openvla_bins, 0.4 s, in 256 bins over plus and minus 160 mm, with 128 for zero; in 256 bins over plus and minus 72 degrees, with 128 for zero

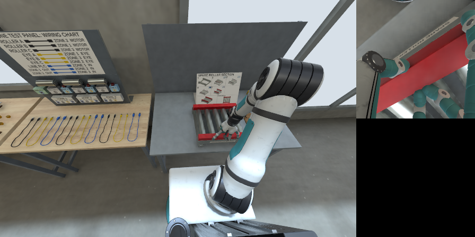R 345 120 884, 0 61 80, -5 -79 60, 29, tips 0 -27 146, 90 -30 145, 6 20 143, -6 20 143, -89 -30 145. Base. Camera 886, 0 -60 -80

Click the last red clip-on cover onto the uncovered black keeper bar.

128 128 132 128 128 128 48 128 103 142 128 128 128 134 144 136 122 143 136 128 128 128 128 128 128
